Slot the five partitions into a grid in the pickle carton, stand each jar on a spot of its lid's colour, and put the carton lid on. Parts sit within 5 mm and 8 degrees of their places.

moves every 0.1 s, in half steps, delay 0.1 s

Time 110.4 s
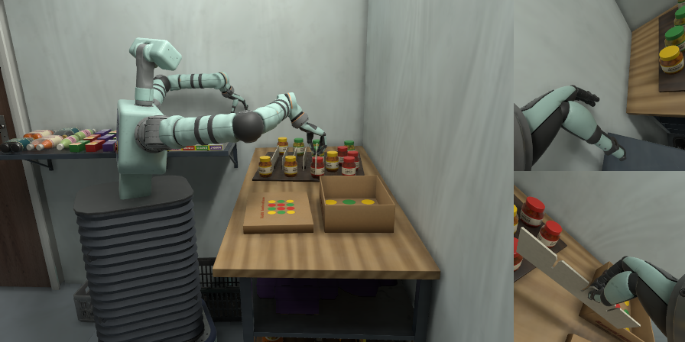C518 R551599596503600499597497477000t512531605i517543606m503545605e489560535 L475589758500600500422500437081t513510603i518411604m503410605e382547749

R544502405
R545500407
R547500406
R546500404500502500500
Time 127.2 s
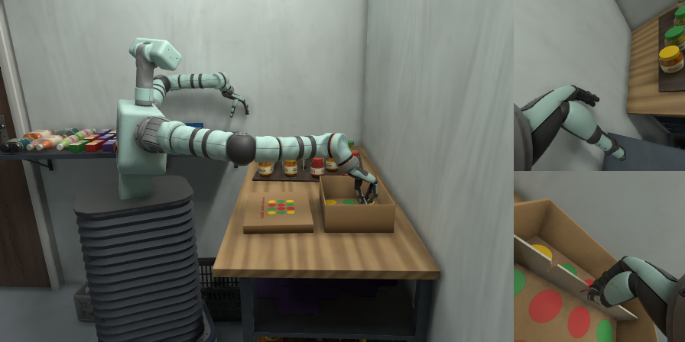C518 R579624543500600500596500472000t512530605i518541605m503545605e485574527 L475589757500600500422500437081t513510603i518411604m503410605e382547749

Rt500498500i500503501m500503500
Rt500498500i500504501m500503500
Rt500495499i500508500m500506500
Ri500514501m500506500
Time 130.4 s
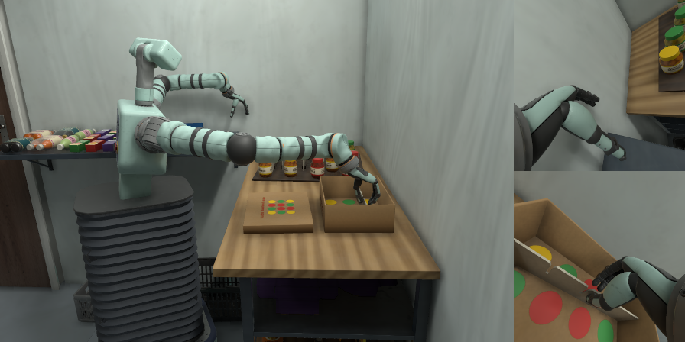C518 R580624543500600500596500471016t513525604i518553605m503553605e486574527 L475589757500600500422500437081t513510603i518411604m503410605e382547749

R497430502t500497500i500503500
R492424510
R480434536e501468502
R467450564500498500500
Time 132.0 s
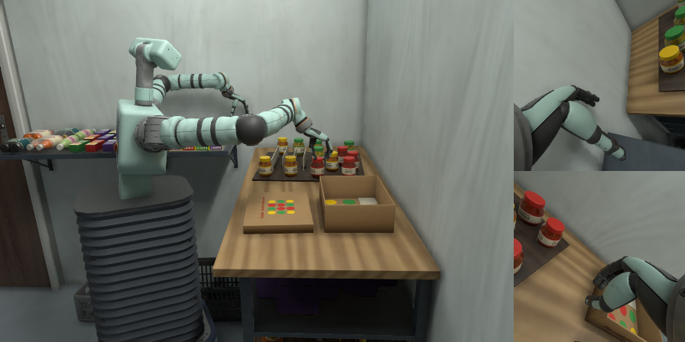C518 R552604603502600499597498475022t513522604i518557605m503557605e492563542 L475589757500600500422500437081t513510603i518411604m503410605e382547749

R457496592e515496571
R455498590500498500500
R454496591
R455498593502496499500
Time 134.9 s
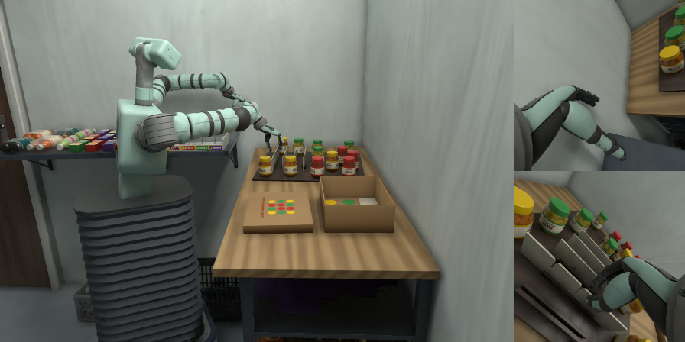C518 R515618684503600499598497482021t513523604i518556605m503556605e480569613 L475589758500600500422500437081t513510603i518411604m503410605e382547749

R499520498t500504500i500495500m500495500
R500510496t500504500i500495500m500495500
Rt500504500i500495500m500495500
Rt500504500i500495500m500495500
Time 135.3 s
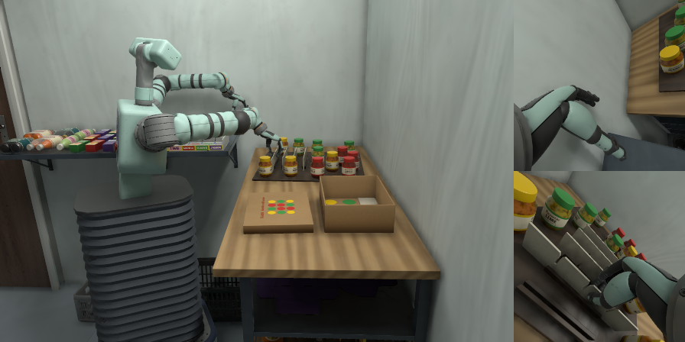C518 R515623684504600499598496482009t513529604i518549605m503550605e479571614 L475589758500600500422500437081t513510603i518411604m503410605e382547749

Rt500504500i500495500m500495500
Rt500504500i500495500m500495500
Rt500501500i500498500m500499500
Rt500504498i500497498m500500499
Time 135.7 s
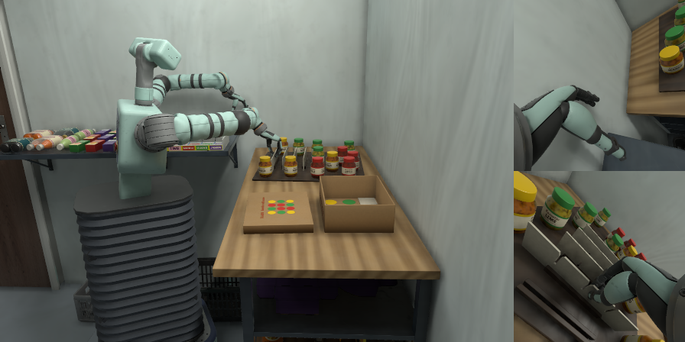C518 R515623684504600499598496482001t513531605i518545606m503545606e480571614 L475589758500600500422500437081t513510603i518411604m503410605e382547749

R498492497t500505498
R498470497t501508498i500496499m500497499
R498446497
R498426497
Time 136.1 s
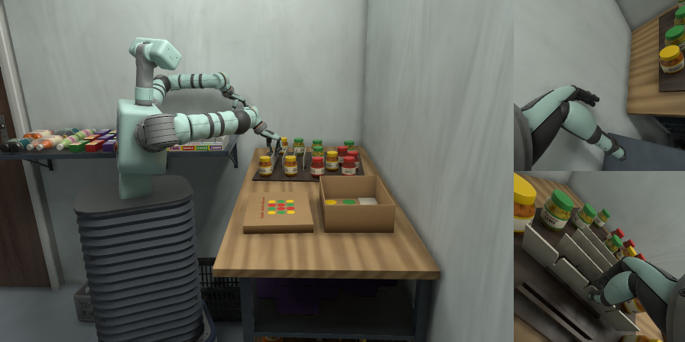C518 R515620684504600499598496482000t513531605i518542606m503544605e480570613 L476590758500600500422500437081t513510603i518411604m503410605e382547749

R497414495
R500412486
R506418472
R517446442500502500500
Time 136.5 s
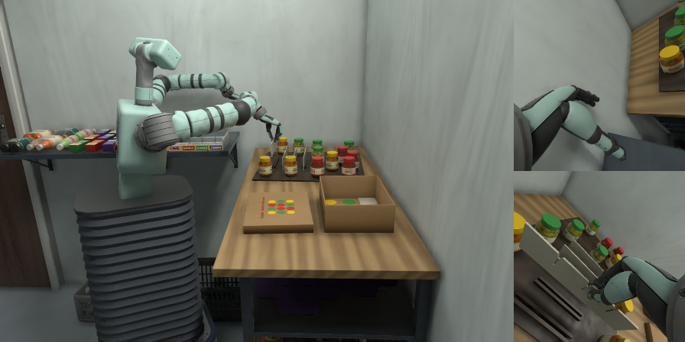C518 R515603683504600499598496482000t513532605i518543606m503544606e481561612 L475589758500600500422500437081t513510603i518411604m503410605e382547749

R527474412
R530492398
R532500397498502501500
R532502397
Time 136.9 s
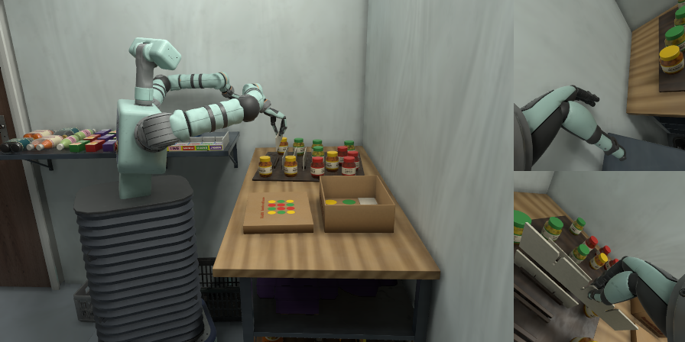C518 R521596667504600500598496481000t513532605i518543606m503544606e490556596 L476589758500600500422500437081t513510603i518411604m503410605e382547749

R530502398500502500500
R530502398500504500500
R532502397
R533500399
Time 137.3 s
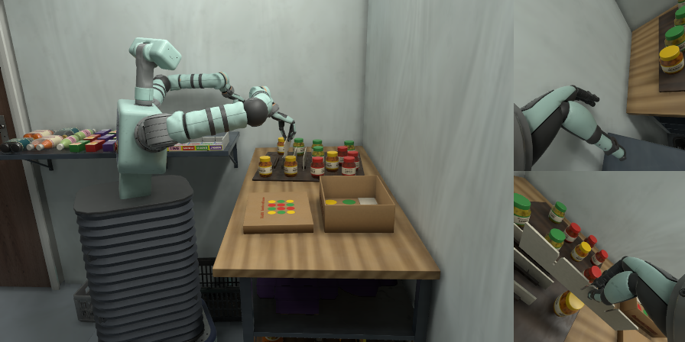C518 R528597644505600500598495480000t513532605i518543606m503544606e495556574 L475589758500600500422500437081t513510603i518411604m503410605e382547749

R533500399498502501500
R532502397
R530502398498502501500
R531500400
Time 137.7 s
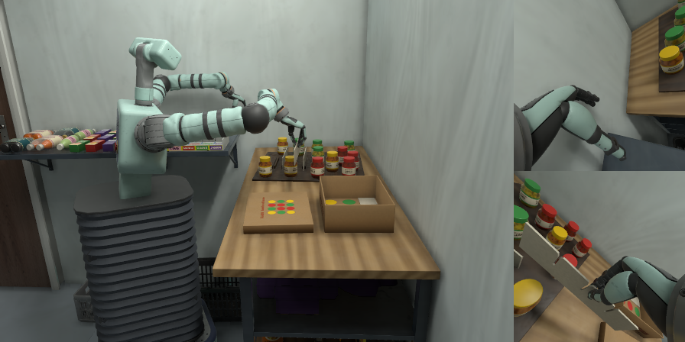C518 R536597622504600499598496479000t513532605i518543606m503544606e495558554 L475589758500600500422500437081t513510603i518411604m503410605e382547749

R531500400500502500500
R531500400500504500500
R531500400
R531500400500502500500
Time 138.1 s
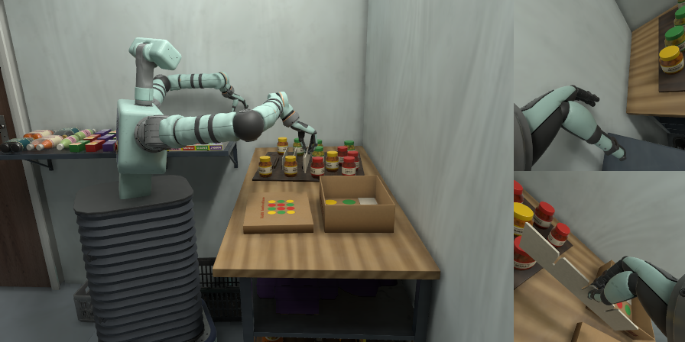C518 R543598600504600499597496477000t513532605i518543606m503544606e489559536 L475589757500600500422500437081t513510603i518411604m503410605e382547749

R531500400500502500500
R531498400
R530500402499502498500
R531500400
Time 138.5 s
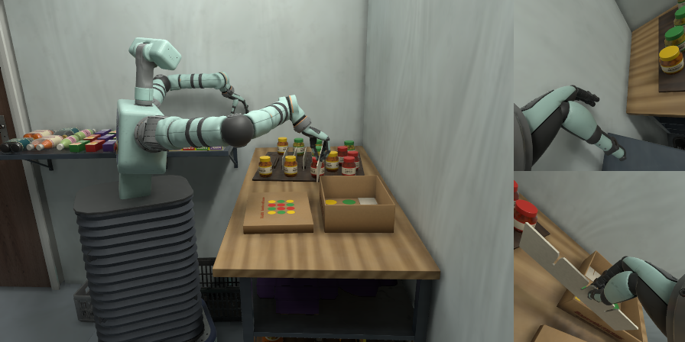C518 R551599578504600499597496476000t513532605i518543606m503544606e482560523 L475589757500600500422500437081t513510603i518411604m503410605e382547749

R529500401500502500500t501507498m501497498
R530500402500502500500
R529498408
R523498424499502498500
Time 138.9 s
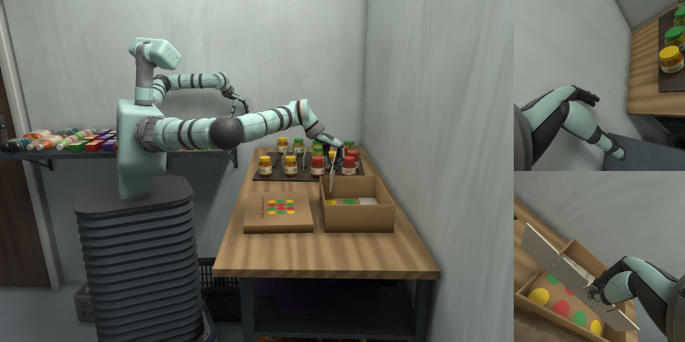C518 R558599556504600499597496475000t513532605i518543606m504544605e475559515 L475589757500600500422500437081t513510603i518411604m503410605e382547749

R513500446
R506498475500502500500
R500496493
hold
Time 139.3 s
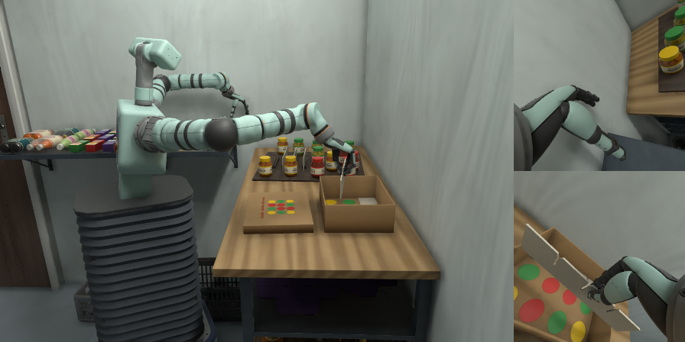C518 R562600544504600499596496473000t513532605i518543606m504544605e473559512 L476589757500600500422500437081t513510603i518411604m503410605e382547749

hold
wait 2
R497498502
R498498504
hold
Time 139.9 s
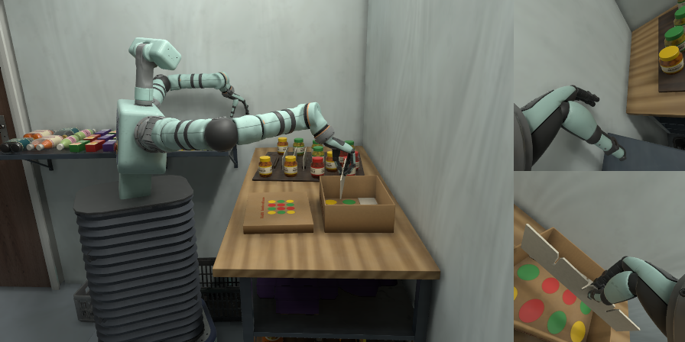C518 R562600544504600499596496473000t513532605i518543606m504544605e473559512 L476589757500600500422500437081t513510603i518411604m503410605e382547749

hold
hold
R498512501504500500500
R500532500507500500500
R500546500506492501500
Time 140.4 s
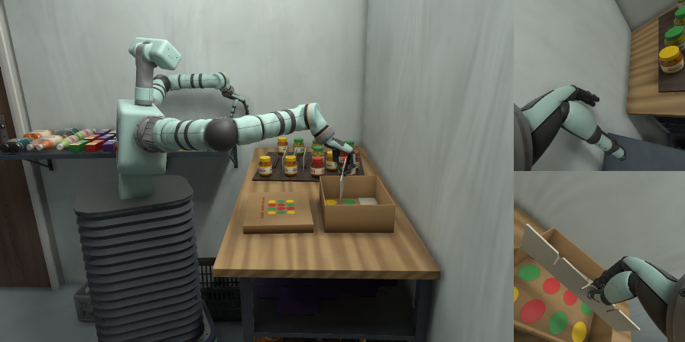C518 R562601544504600500596496473000t513532605i518543606m504544605e473560512 L476589757500600500422500437081t513510603i518411604m503410605e382547749

R500554500501486502500
R502560499500482500500
R502562499502480499500
R499548498500484500500
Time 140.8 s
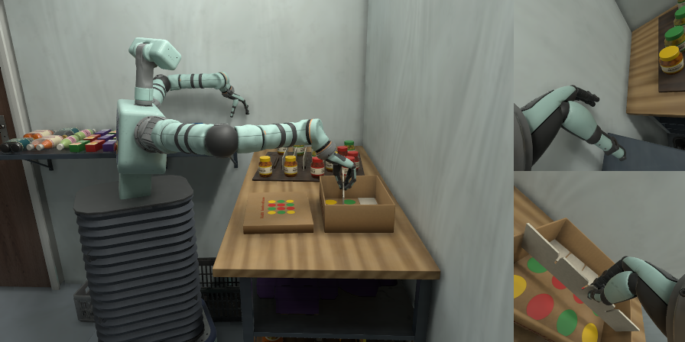C518 R563613545503600502598498482000t513532605i518543606m504544605e473564511 L476589757500600500422500437081t513510603i518411604m503410605e382547749

R497532499499492498500
R498522501
R498516501
R497508499
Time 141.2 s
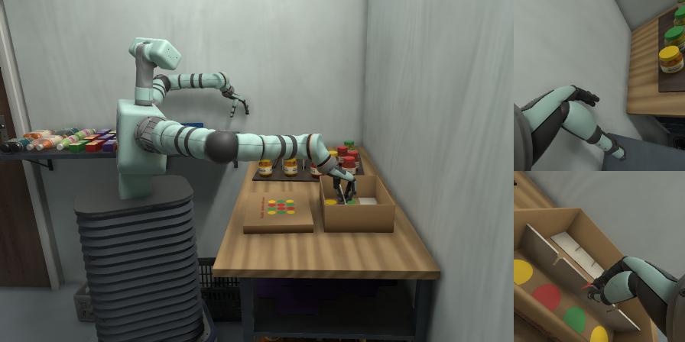C518 R563623545503600502599497490000t513532605i518543606m504544605e473568511 L476589757500600500422500437081t513510603i518411604m503410605e382547749

hold
hold
hold
Rt501505498i499498499m500498499
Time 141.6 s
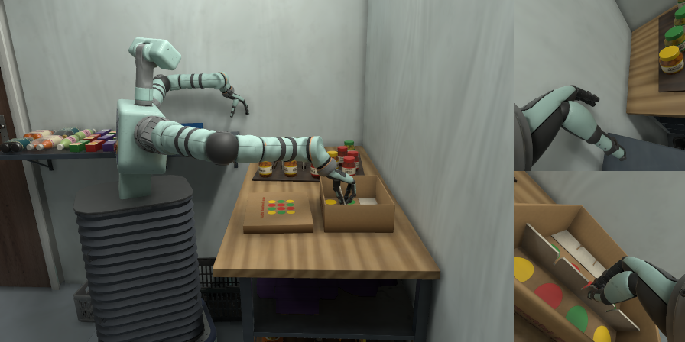C518 R563624545503600502599497490000t513532605i518543606m504544605e473568511 L475589757500600500422500437081t513510603i518411604m503410605e382547749

Rt500502500i500499500m500499500
Rt500499500i500501500m500501500
Rt500499500i500502501m500502500
Rt500499500i500503501m500503500
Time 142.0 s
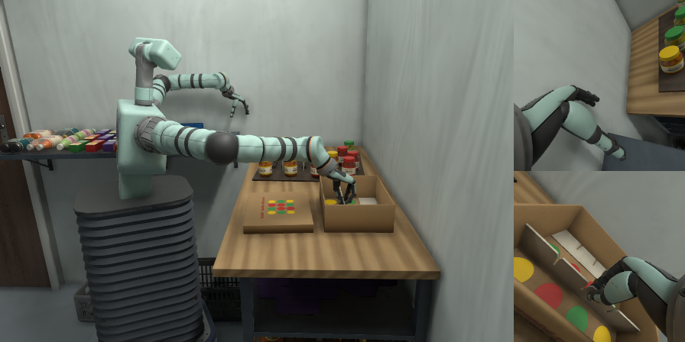C518 R563624545503600502599497490001t513530605i518543606m504544605e473568511 L475589757500600500422500437081t513510603i518411604m503410605e382547749

Rt500498500i500504501m500503500
Rt500495500i500507500m500506500
Rt500495499i500511500m500507500
Rt500497499
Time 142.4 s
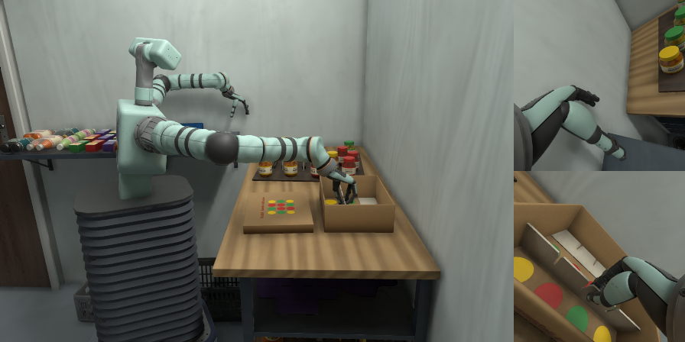C518 R563624545503600502599497490008t513527605i518547607m504549605e473568511 L476589757500600500422500437081t513510603i518411604m503410605e382547749

hold
Ri500501499
Ri500498499
hold
hold
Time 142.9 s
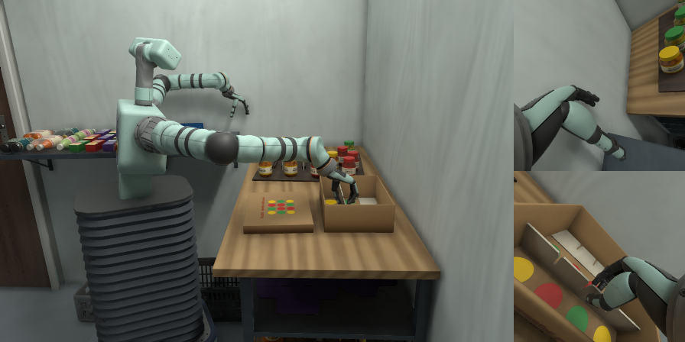C518 R563624545503600502599497490016t513525604i518553606m504553605e473568511 L476589757500600500422500437081t513510603i518411604m503410605e382547749

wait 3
R497484499t500497500i500503500m500503500
R497470499
R497460499m500503500
R497452499
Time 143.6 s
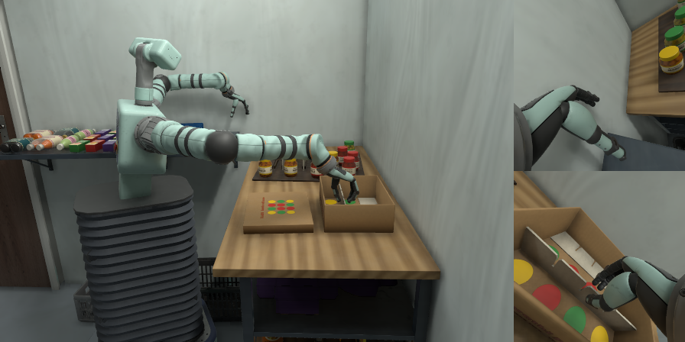C518 R563621545503600502599497490020t513523604i518555606m504555605e473567511 L476589757500600500422500437081t513510603i518411604m503410605e382547749

R498438501
R500428500
R497434499
R497448499
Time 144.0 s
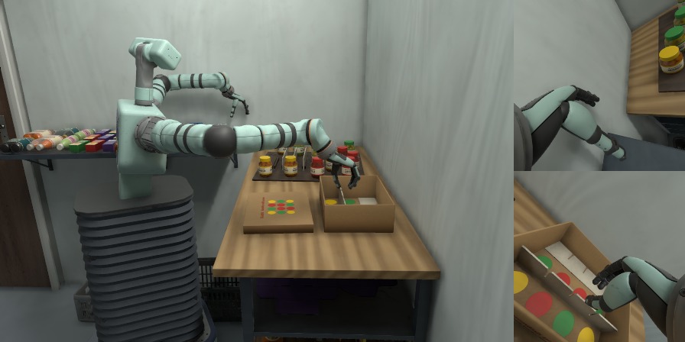C518 R563609544503600502599497490022t513522604i518556606m504557605e472563511 L476589757500600500422500437081t513510603i518411604m503410605e382547749

R497470499
hold
hold
hold
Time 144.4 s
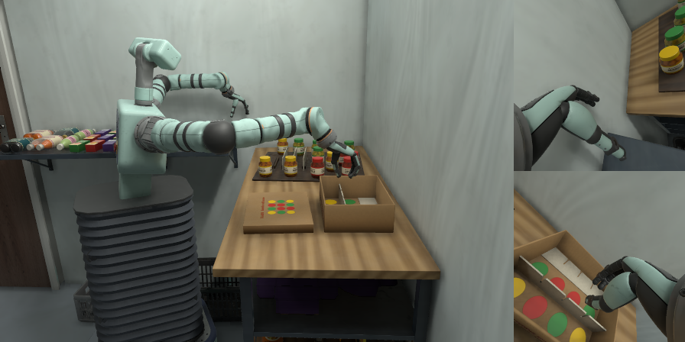C518 R563602544503600502599497490022t513522604i518556606m504557605e472561511 L476589757500600500422500437081t513510603i518411604m503410605e382547749

Rt504501500i500504500m500501500
Rt523511498i501521500m500511503
Rt539527488i503545492m499534503
Rt539543474i504553481m500557491
Rt520550464i503540480m500554483
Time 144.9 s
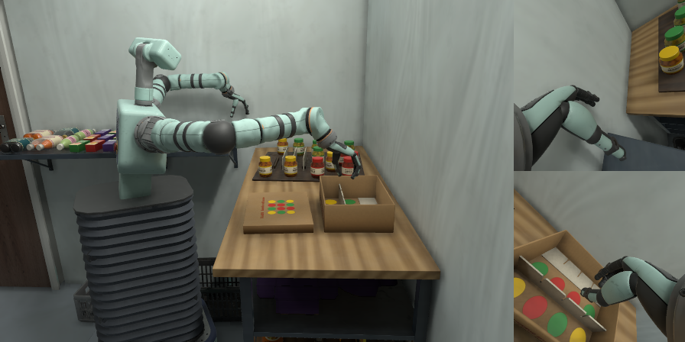C518 R563602544503600502599497490029t534531603i519576606m504569608e472561511 L476589757500600500422500437081t513510603i518411604m503410605e382547749

Rt499543466i502521485m501539479
Rt489527479
Rt491512491i500502498m500506494
Rt496498505i501494505m500481512
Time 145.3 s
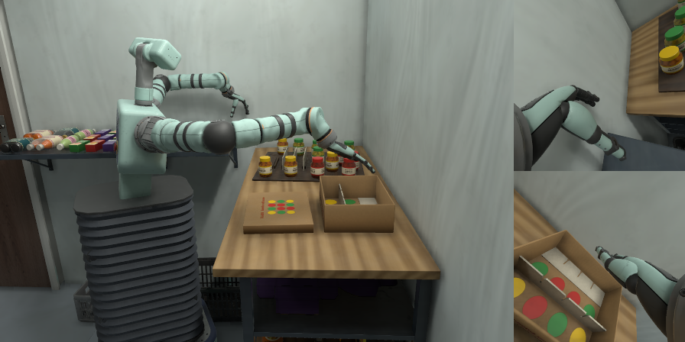C518 R563602544503600502599497490026t553583564i522616586m504625590e472561511 L476589757500600500422500437081t513510603i518411604m503410605e382547749

Rt493491512i502485512m500433514
Rt486485515i502481513m501411482
Rt480484511m501430452
Rt485489505i501491505m501469452
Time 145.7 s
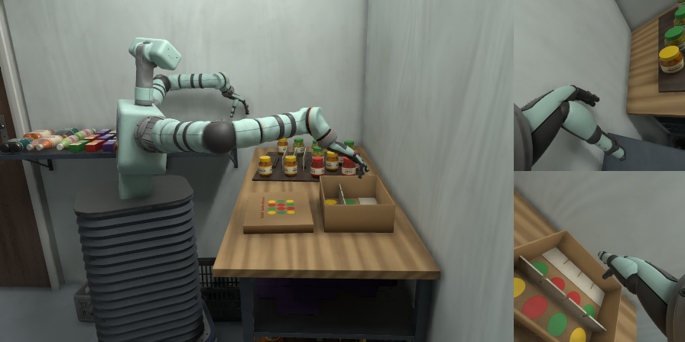C518 R563602544503600502599497490000t543578574i524604596m504564603e472561511 L476589757500600500422500437081t513510603i518411604m503410605e382547749

Rt491493503i500493503
Rt497497500m500500493
Rt499498501m500500497
R498496501501504502500t500498500 L496498500
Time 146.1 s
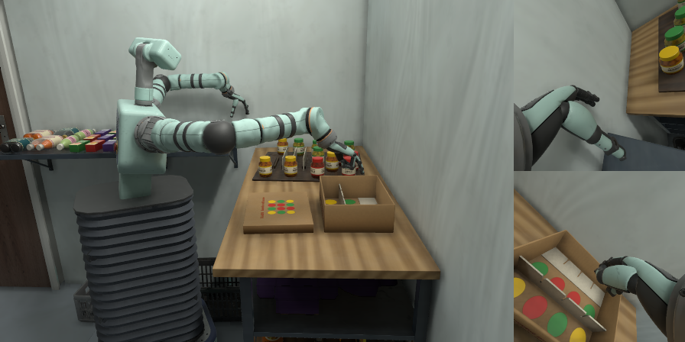C518 R563602544503600502599497490000t528567579i524593601m505533555e472561511 L476589757500600500422500437081t513510603i518411604m503410605e382547749

R496496505501514502500 L493498500
R494496509501522502500 L490500499
R492496510502528503500 L487500499500502500500
R491496513504534502500 L485500498
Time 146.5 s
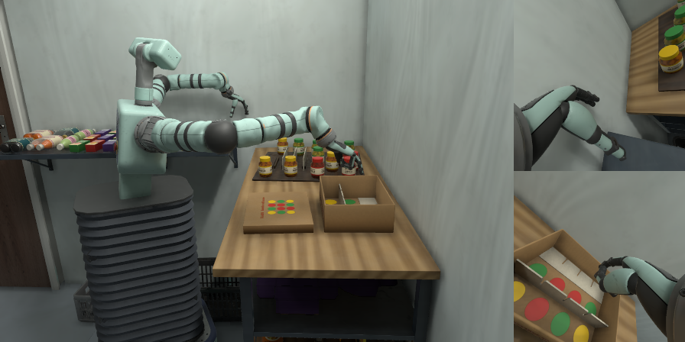C518 R563602545502600503598499480000t528565579i524592602m505534554e473561512 L475590757500600500422500437081t513510603i518411604m503410605e381547749

R490496514502536503500 L485500498500502500500
R489498512502534503500 L483502499
R490498511502534503500 L480502498500502500500
R490496511503534505500 L477502498500504500500
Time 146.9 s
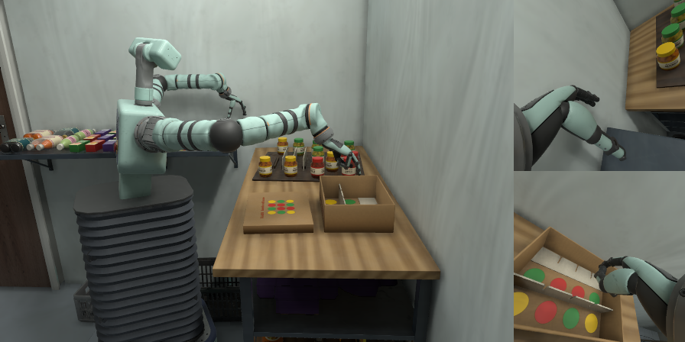C518 R561602548501600505589502455000t528565580i524592602m505534553e476561515 L471590757500600500421500438081t513510603i518411604m503410605e378547749

R491496513503534505500e522494527 L476504499
R490496514502536503500 L475504497498502501500
R491496513502536503500 L475504497498504501500
R490496511502534503500 L476502499500504500500
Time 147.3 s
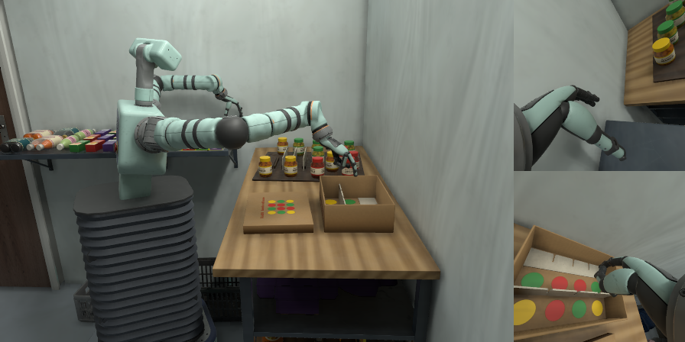C518 R559602551499600507574506433000t528565580i524592602m505534553e480560520 L467592757500600500420500440081t513510603i518411604m503410605e373547749

R490498511502534503500 L477502498
R490498511502534503500 L477502498500502500500
R490498511503534505500 L482504497
R491498513503536505500 L483502499500502500500
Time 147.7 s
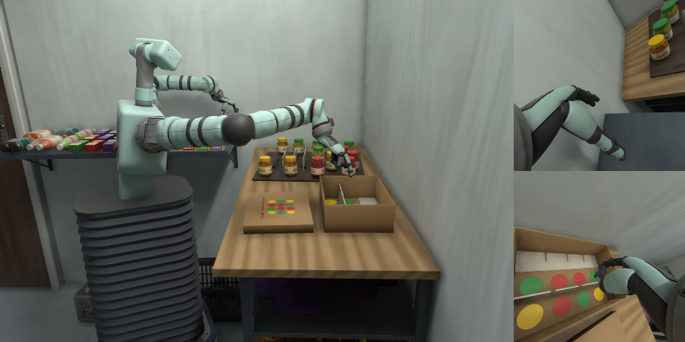C518 R557602554499600510553509416000t528565580i524592602m505534553e484559525 L462593756500600500419500442081t513510603i518411604m503410605e368546748

R491496513502536503500 L485500498
R490496511502534503500 L487500499500502500500
R490498511502532503500 L487500499
R491496508502528503500 L489500498
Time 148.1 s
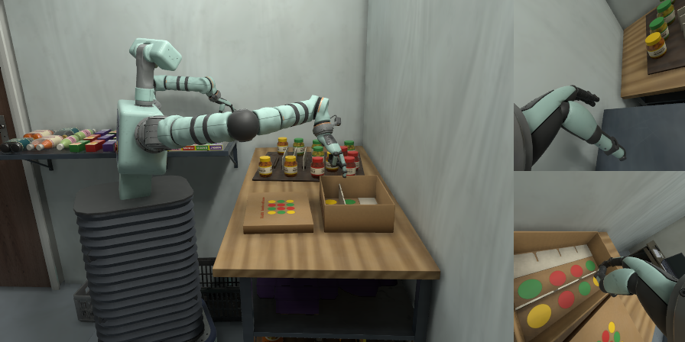C518 R556602557498599512528512405000t528565580i524592602m505534553e487557532 L459594756500600500418500443081t513510603i518411604m503410605e364546747

R493496507502522503500 L492498498500502500500
R495498503501514502500
R497496502500506500500
R497498499
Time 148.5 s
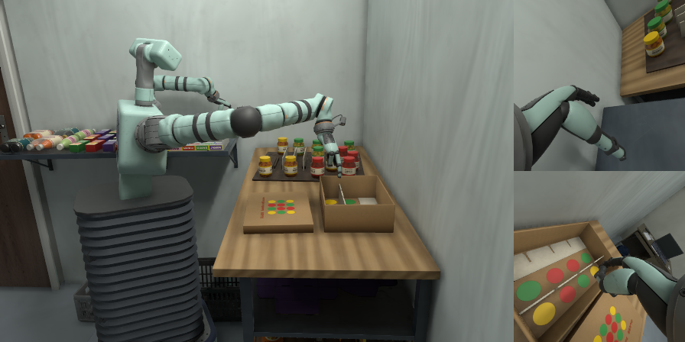C518 R555602559498599514511514402000t528565580i524592602m505534553e489556536 L457594756500600500417500444081t513510603i518411604m503410605e363545746

hold
hold
hold
L497498499
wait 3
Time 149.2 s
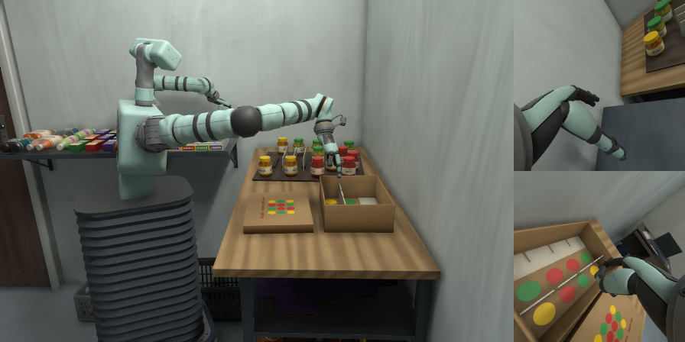C518 R555602559498599514511514402000t528565580i524592602m505534553e489556536 L457595756500600500417500444081t513510603i518411604m503410605e363545746

B504499500
B515494501
B529488503
B540484504
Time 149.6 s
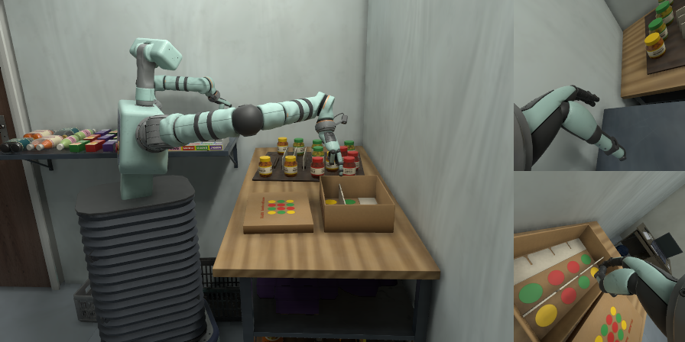C518 R558600559499599514511514402000t528565580i524592602m505534553e492556536 L460594757501600500417501444081t513510603i518411604m503410605e366545746

B544482504
B541483503
B531488502
R482484497 B515494501
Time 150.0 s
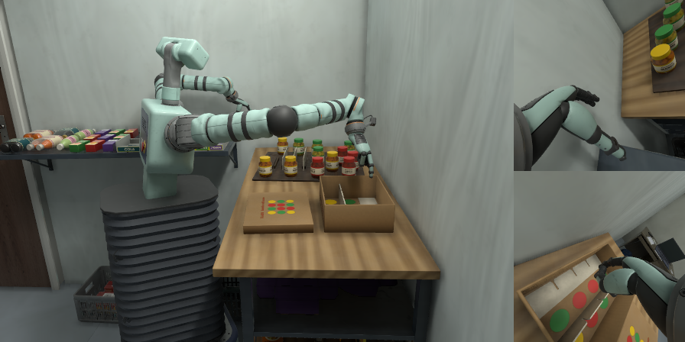C518 R582604560497599514512514402000t528565580i524592602m505534553e513556537 L482595756499600500418499443081t513510603i518411604m503410605e384545745

hold
R479484501501500497500
hold
hold
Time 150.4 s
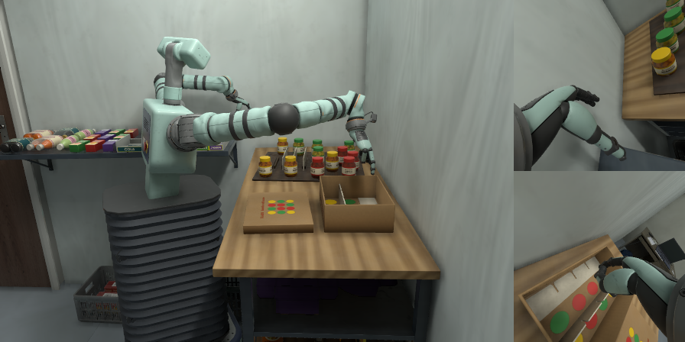C518 R580601560499599514512514402000t528565580i524592602m505534553e516555535 L480594756501600500418501443081t513510603i518411604m503410605e386545744

R513508501 L514504500
hold
hold
hold
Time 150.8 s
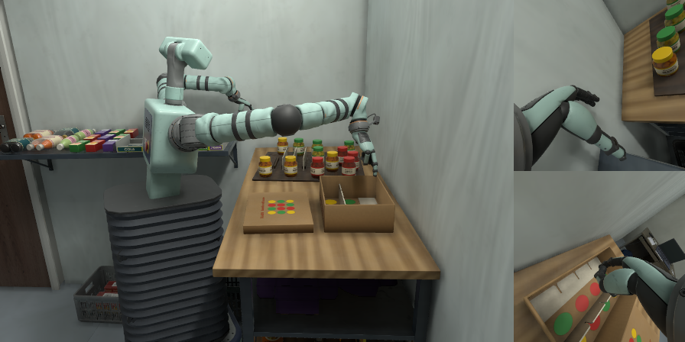C518 R583603560498599514512514402000t528565580i524592602m505534553e517556536 L483595757500600500418500443081t513510603i518411604m503410605e388545745

hold
R503500498500508500500
R510504496500516500500
R511510495500522500500e512496530
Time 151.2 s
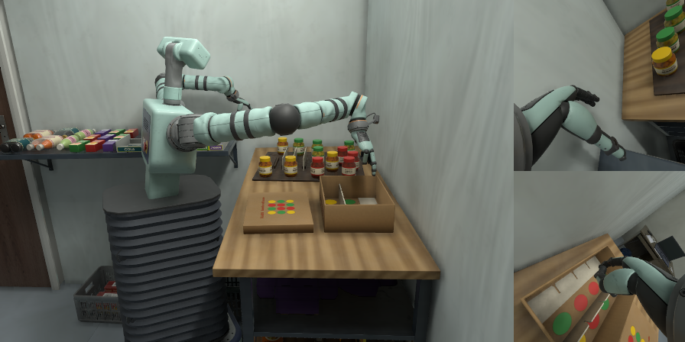C518 R582602560499599514508514401000t528565580i524592602m505534553e517556537 L482595756500600500418500443081t513510603i518411604m503410605e388545745

R508520495500524500500e512494533
R503536493499516498500
R500552496
R501554497
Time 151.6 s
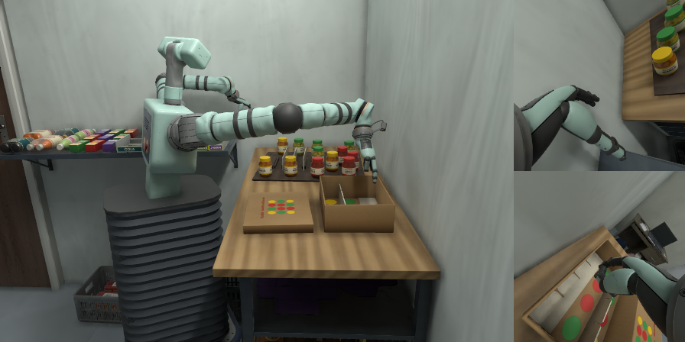C518 R585609559501599514494514401000t528565580i524592602m505533553e519556542 L482595757500600500418500443081t513510603i518411604m503410605e388545745

R499550498
R497546499
R497544499500500500500
R497540499
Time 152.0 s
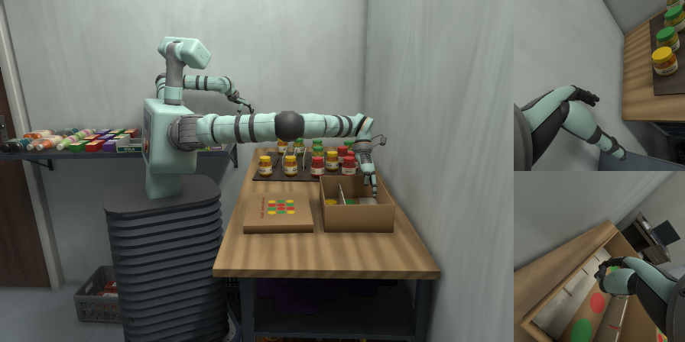C518 R585621559501599514494514401000t528565580i524592602m505533553e519562542 L482595756500600500418500443081t513510603i518411604m503410605e388545745

R497534499
R498518497
hold
hold
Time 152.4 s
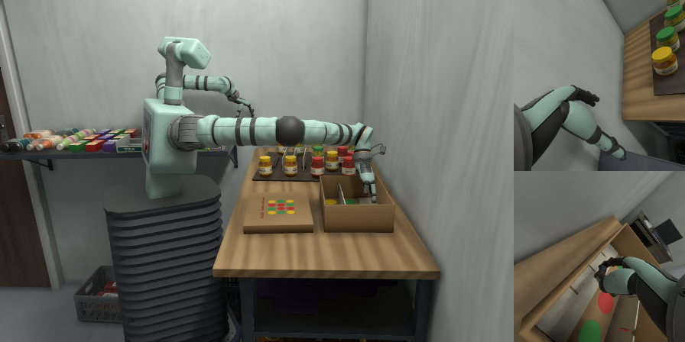C518 R585628559501599514494514401000t528565580i524592602m505534553e520566543 L482595757500600500418500443081t513510603i518411604m503410605e388545745

R497496499
R497498499
R497510499
R497522499
R499520498
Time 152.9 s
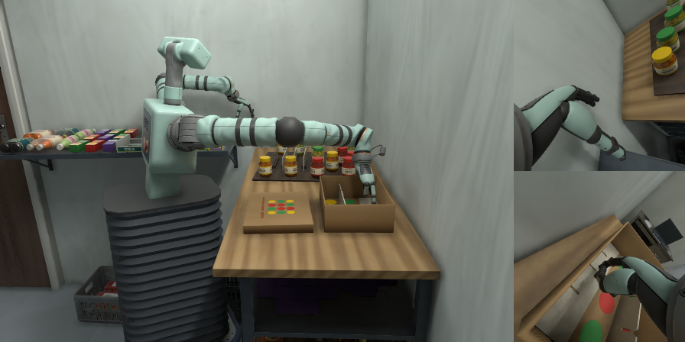C518 R585629559501599514494514401000t528565580i524592602m505533553e520567543 L482595757500600500418500443081t513510603i518411604m503410605e388545745

R497512499
R489504502
R481500500
R477498501
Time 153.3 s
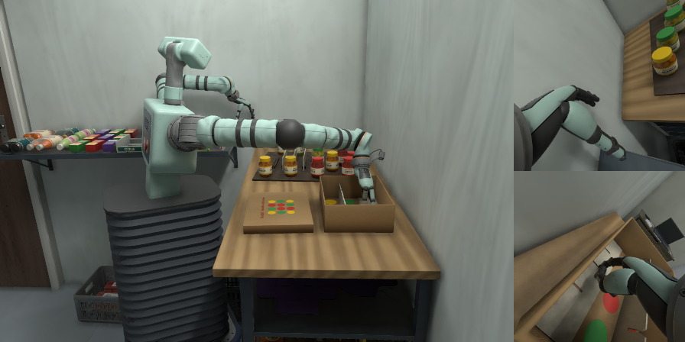C518 R584632559501599514494514401000t528565580i524592602m505533553e520568543 L482595757500600500418500443081t513510603i518411604m503410605e388545745

R475498502
R475496502i500499501e498478494
R475496502e497462499
R477496501i500500501e499466503
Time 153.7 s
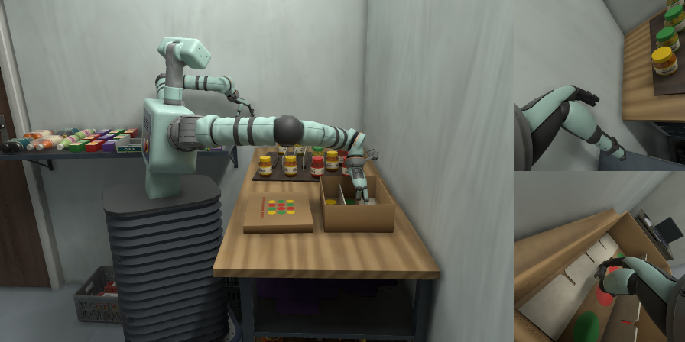C518 R579632560501599514495514401000t528565580i525592602m505533553e519565539 L482595756500600500418500443081t513510603i518411604m503410605e388545745

R483492499e498472504
R489488498i500501500e500484504
R496480498e500488504
R498468497i500501499e497480502
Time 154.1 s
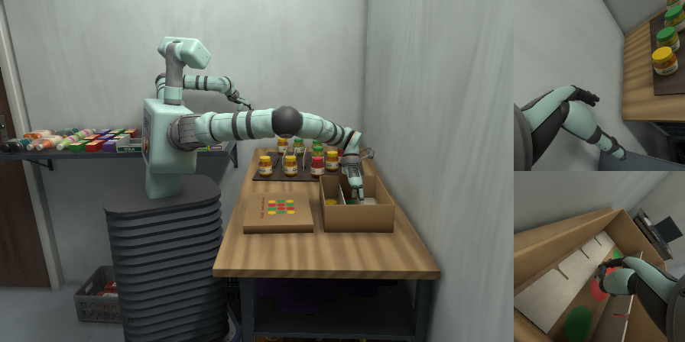C518 R576631560501599514494514401000t528565580i525593602m505534553e518558539 L482595757500600500418500443081t513510603i518411604m503410605e388545745

R499456498e495472503
R497452499i500500499
R497456499i500499500
R497472499
